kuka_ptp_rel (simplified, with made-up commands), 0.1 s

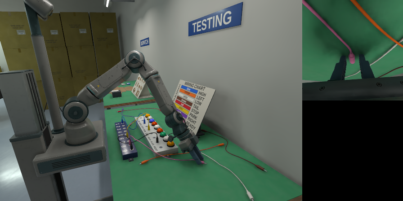R joints -3 52 -33 109 -42 -7 81, 590 -283 17, 37 -44 -82, 76 65 0, 27. Torso joints 486. Base. Camera 195 -852 514, 28 92 -28, 95 -30 -6

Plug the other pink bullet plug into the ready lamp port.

PTP_REL {A1 0.05, A2 0.08, A3 0.04, A4 -0.07, A5 0.01, A6 -0.01, A7 0.00}
